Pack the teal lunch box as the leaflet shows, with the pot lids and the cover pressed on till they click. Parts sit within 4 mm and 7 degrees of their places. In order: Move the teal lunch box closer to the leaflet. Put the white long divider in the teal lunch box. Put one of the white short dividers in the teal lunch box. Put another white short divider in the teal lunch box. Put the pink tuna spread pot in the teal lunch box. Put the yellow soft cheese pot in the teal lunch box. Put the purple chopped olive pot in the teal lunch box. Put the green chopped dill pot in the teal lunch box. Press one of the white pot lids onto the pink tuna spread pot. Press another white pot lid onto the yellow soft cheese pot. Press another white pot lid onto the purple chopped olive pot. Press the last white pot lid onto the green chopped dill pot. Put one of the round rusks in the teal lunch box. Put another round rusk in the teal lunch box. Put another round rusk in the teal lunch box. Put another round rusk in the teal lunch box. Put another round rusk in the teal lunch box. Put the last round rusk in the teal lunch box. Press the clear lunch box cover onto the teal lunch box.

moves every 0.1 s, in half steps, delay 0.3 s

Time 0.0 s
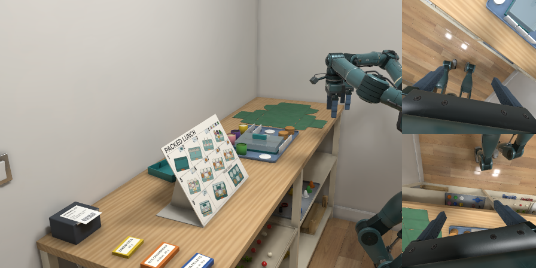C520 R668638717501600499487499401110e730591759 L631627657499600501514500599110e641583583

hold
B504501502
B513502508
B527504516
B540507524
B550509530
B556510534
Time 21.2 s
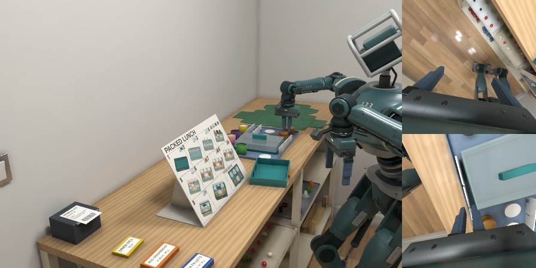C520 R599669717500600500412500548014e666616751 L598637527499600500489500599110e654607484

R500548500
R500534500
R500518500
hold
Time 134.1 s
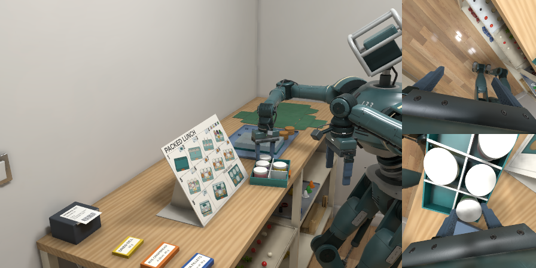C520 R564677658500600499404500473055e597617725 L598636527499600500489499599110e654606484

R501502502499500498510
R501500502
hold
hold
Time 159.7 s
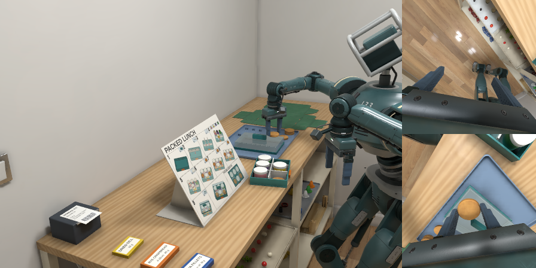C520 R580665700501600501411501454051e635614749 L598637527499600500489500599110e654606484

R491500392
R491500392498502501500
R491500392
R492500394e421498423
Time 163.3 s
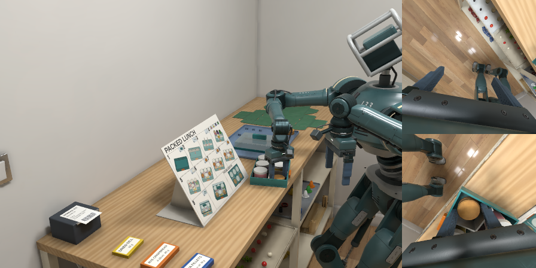C520 R573683621500600500411500455054e580622695 L598637527499600500489499599110e654606484

R501444513
R502436538
R503448570
R504476595
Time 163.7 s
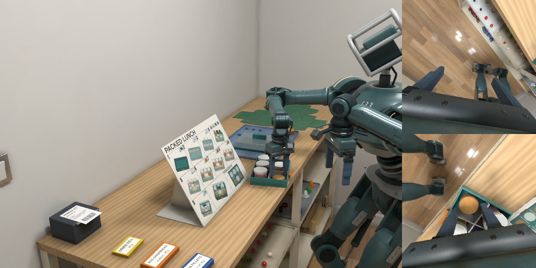C520 R573676622500600500411500455054e580619695 L598637527499600500489499599110e654606484

R506494611500500500507e554490602
R507500613
R507500613
R507502613501500497500
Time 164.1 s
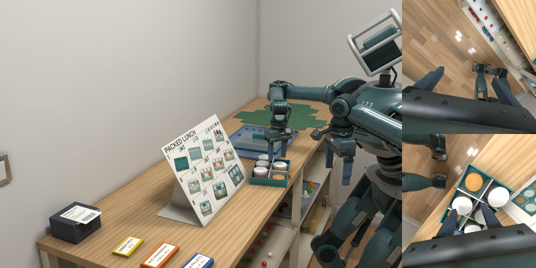C520 R574667638500600500411500455054e585614709 L598637527499600501489499599110e654606484

R507502613
R507500615
R507500615502498499500
R507500613
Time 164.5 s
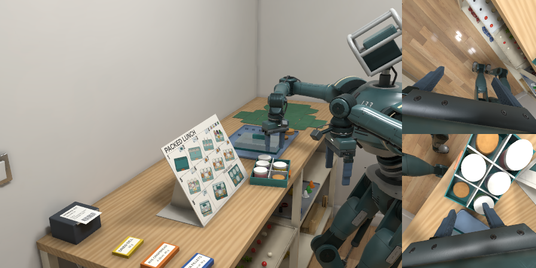C520 R575667659500600499411499455061e600614730 L598637527499600501489499599110e655606484

R505500614502500499500
R507500615
R511500613502500499500
R513500613
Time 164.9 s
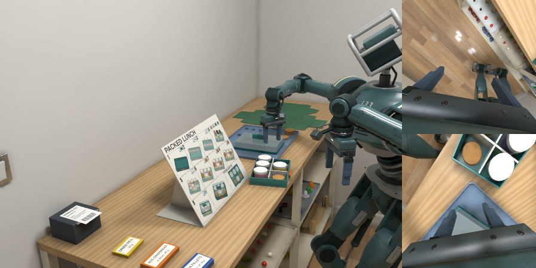C520 R576667686500600499411499454061e621614744 L598637527499600501489499599110e654606484

R519500613
R527500612
R537500608501500497500e579504506
R544500603e577508501 Le500500500
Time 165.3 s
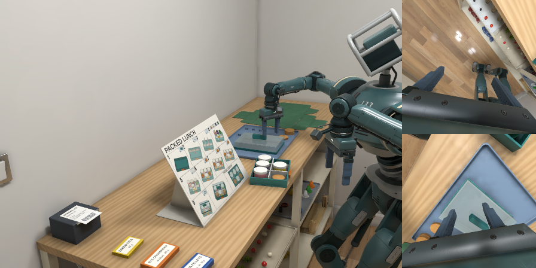C520 R579667711500600499411499454061e640614750 L598637527499600501489499599110e654606484

R552498598e578506498
R561498594e581500493
R571502591e580500487
R576500587502498499500e577500484
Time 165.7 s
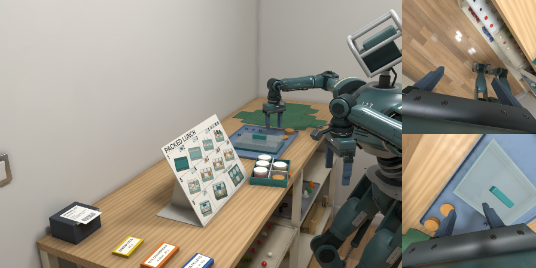C520 R587667733500600499411500454061e657614752 L598636527499600500489499599110e654606484

R576502582e570500482
R574508581e561498481
R558524563499500498500e544500486
R532544535e521504492 Le500500500
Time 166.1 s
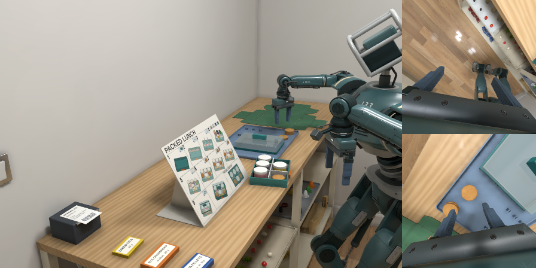C520 R602667753500600500412500453061e675614749 L598637527499600500489499599110e654606484

R511542513
R501520504
hold
R500500500
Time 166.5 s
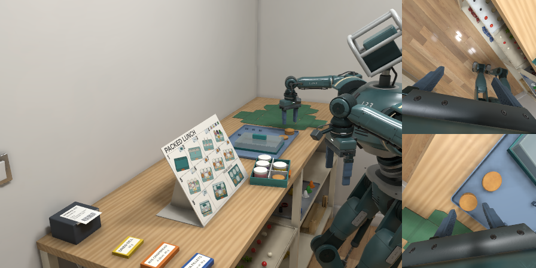C520 R612673764500600499412500453061e684615746 L598637527499600500489499599110e655606484

hold
R500510500
R499528498
R500538500
R500536500
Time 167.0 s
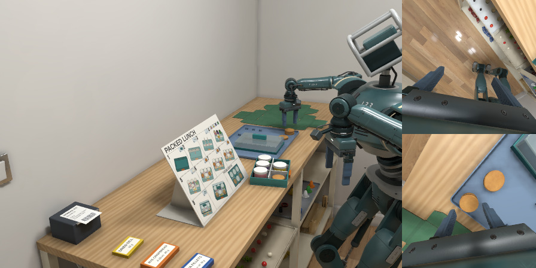C520 R612675764500600500412500453061e684615746 L598637527499600500489499599110e654605484

R500526500
hold
hold
hold
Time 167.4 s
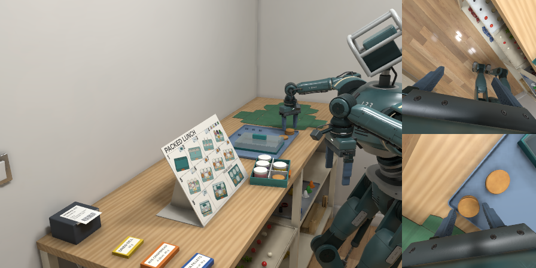C520 R612681764500600500412500453061e683615746 L598637527499600500489499599110e654605484

R500500500500500500488
hold
hold
hold
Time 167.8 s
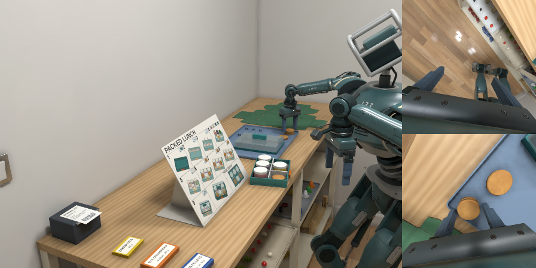C520 R612683764500600500412500453060e683615746 L598637527499600500489499599110e654605484

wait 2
R500474500e506504498
R499444498e506504498
R490420491e500498500 Le500500500
R477416479e488494507
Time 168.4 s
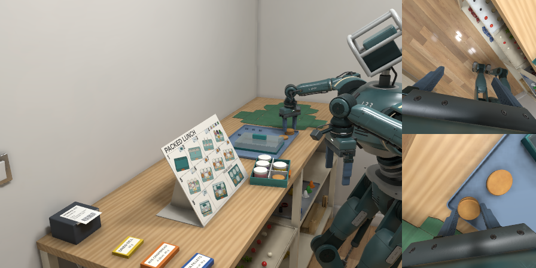C520 R612683764500600500412500453051e683615746 L598637527499600500489499599110e654605484

R451444456500500500500e463496514
R428478435e441498520
R417498422e425498522
R414500421e417498519
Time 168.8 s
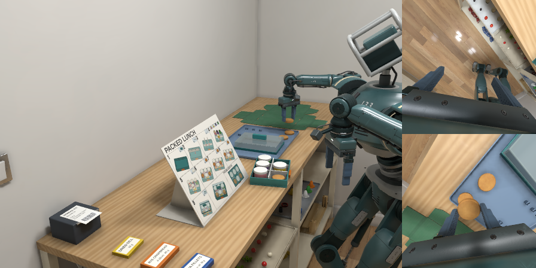C520 R609666761500600500412500453051e683614746 L598637527499600500489499599110e655605484

R414500421e411500514
R418500420501502502500
R421502417
R428500412
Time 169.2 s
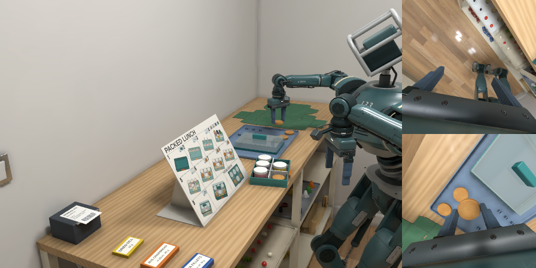C520 R594665747501600500412501453051e668614751 L598637527499600500489500599110e655605484

R440500405
R453500398
R468500392499500503500
R482500389
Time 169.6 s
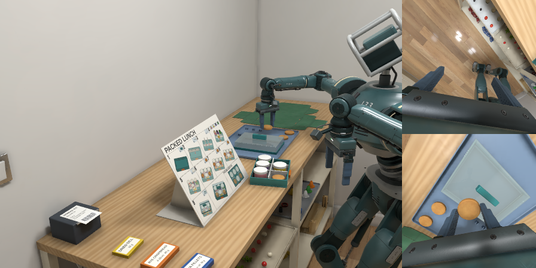C520 R575665726501600501411501454051e648614751 L598637527499600500489500599110e654605484

R498500387
R511500389e440496478
R522500389498502501500e441494475
R528500389e438496472
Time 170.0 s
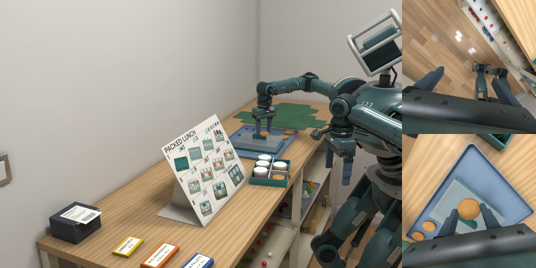C520 R570665703500600501411500454051e631614748 L598637527499600500489500599110e654605484

R531500390e433502464
R529500391498500501500e427500455
R529502391e424500446
R529508397e426502440
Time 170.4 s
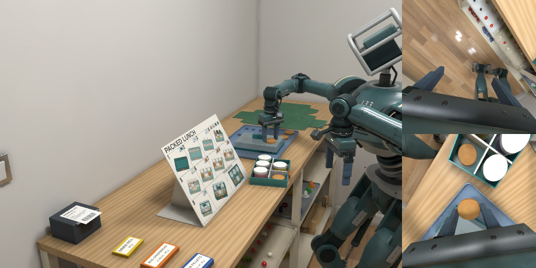C520 R575665679500600501411500455051e618614742 L598637527499600500489500599110e655605484

R522526428e448506453
R511540462e475516473
R503530486e491512493
R501512497e500504500
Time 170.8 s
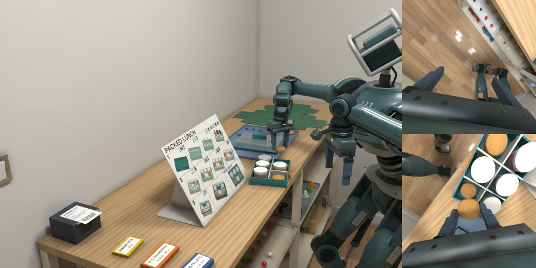C520 R581667657500600501411500455051e601614731 L598637527499600500489500599110e655605484

hold
hold
hold
hold
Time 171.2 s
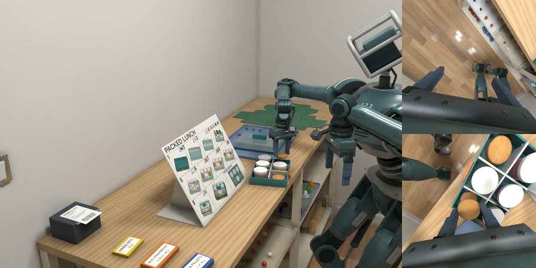C520 R582672654500600500411500455051e598616727 L598637528499600500489499599110e654606484

R499514498
R501528497
R502530499
R500524500
R500518500
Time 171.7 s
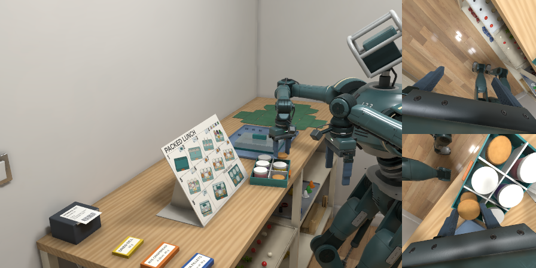C520 R582673654500600500411500455051e598616727 L598637527499600500489499599110e654606484

R500514500
R497510499
R497508497
R497508497
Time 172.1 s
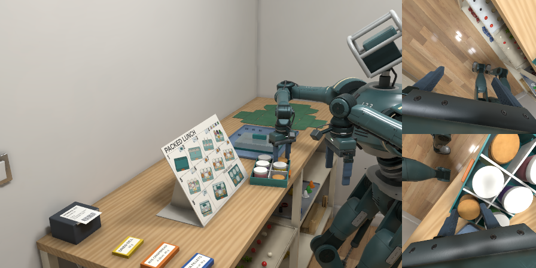C520 R582678654500600500411500455051e598619727 L598637527499600500489499599110e654606484

R499510498
R502514499
R503516501
R501512502
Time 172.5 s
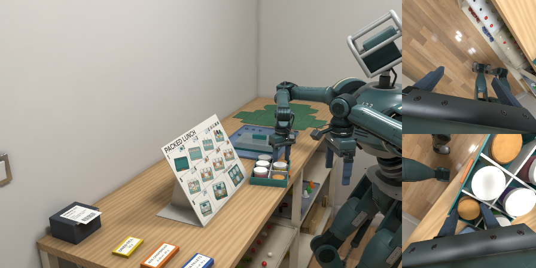C520 R582680654500600500411500455051e597620726 L598637527499600500489499599110e654606484

hold
hold
R500502500500500500503
hold
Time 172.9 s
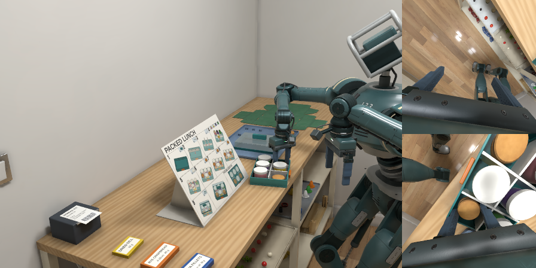C520 R582683654500600500411500455051e598621726 L598637527499600500489499599110e654606484

R500496500
R500484500
R500468500
R500454500
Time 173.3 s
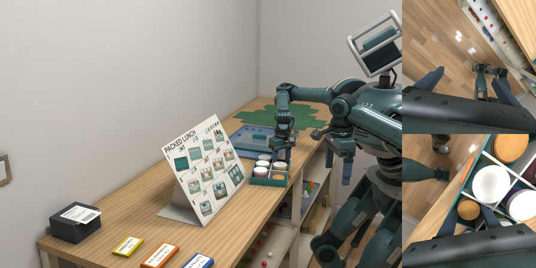C520 R582683654500600500411500455054e598621726 L598637527499600500489499599110e654606484

R494444513
R482436537
R468448563
R457474585
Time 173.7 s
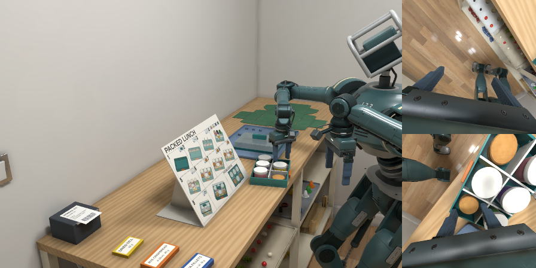C520 R582675654500600500411500455054e598619727 L598637527499600500489499599110e654606484

R459496601502500499507
R467502609502498499500
R484500611
R504500612
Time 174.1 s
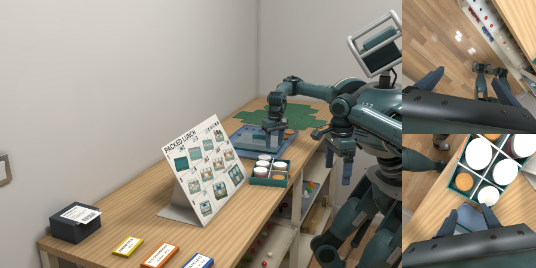C520 R575667668500600500411500455054e606615734 L598637527499600501489499599110e654606484

R520500610
R534500607
R544500603
R551500600
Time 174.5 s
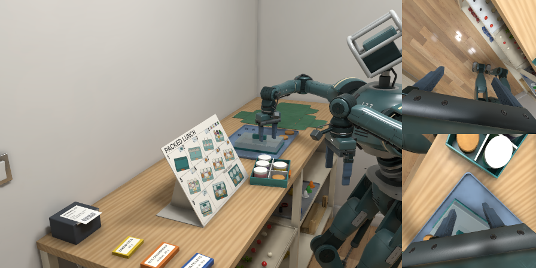C520 R573667692500600500411500454061e622615745 L598637527499600501489499599110e654606484

R557500598501498497500
R558500598e598504505 Le500498500
R557500598e594508499
R557500598e589506492
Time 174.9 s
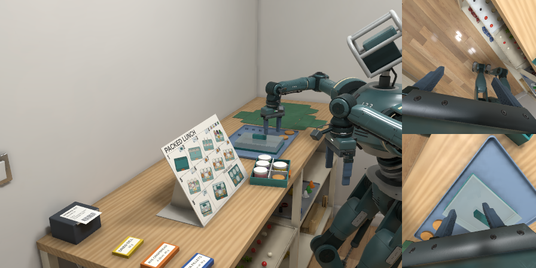C520 R582667714499600500411499454061e645615751 L598637527499600501489499599110e654606484

R558508596e579502489
R552524587e566498488
R539540562e544498492
R518552532e518498497
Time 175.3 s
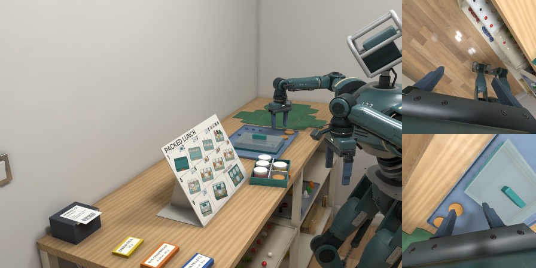C520 R594667735500600500412499453061e665615751 L598636527499600501489499599110e654606484

R505546507
R500524500
hold
hold
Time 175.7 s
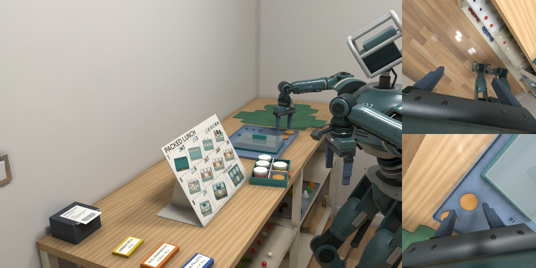C520 R601675746500600500412500453061e675615749 L598636527499600500489499599110e654606484

R499518498
R499536498
R500540500
R498532501
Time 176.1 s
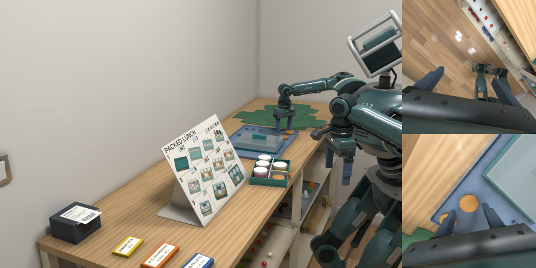C520 R601678746500600500412500453061e675615749 L598637527499600500489499599110e654606484

R500518500
hold
R500500500500498500500
R500500500500498500488
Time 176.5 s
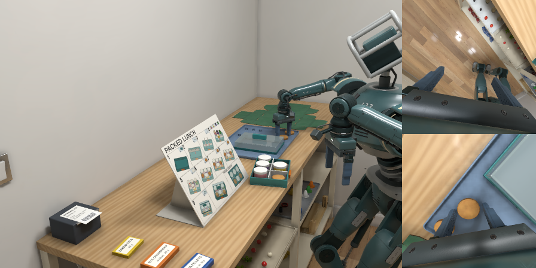C520 R601686746500600500411500454061e674615749 L598637527499600500489499599110e654606484

hold
hold
hold
hold
hold
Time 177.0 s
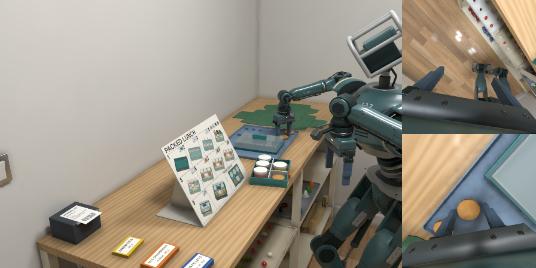C520 R601686746500600500412500453061e674614749 L598637527499600500489499599110e654606484

hold
hold
R500488500e503506501
R500472500e506508498
R500442500e508504499
